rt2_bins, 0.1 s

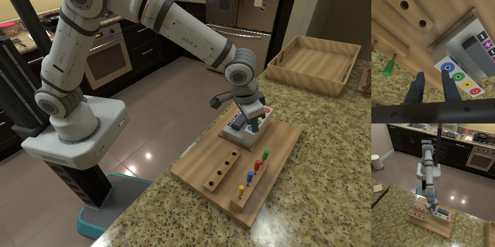R 713 85 156, 28 14 -95, -48 88 -1, 28. Camera 665 -398 601, -25 68 -69, 96 29 -7

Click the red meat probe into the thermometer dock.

0 130 116 128 129 125 113 190
